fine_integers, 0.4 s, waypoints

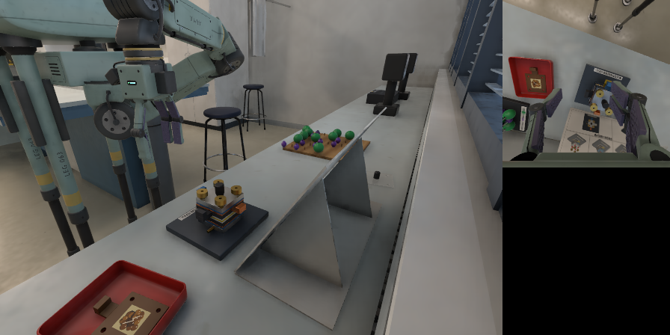R 536 -89 224, 0 1 -100, -30 95 1, 80. Base. Camera 954 -372 386, -52 75 -42, 82 57 -1
53634,-8931,22421,-4760,31047,87,8015,0,0,0

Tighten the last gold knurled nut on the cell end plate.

53275,-9923,23025,-4792,31091,2,8005,-16,-19,3
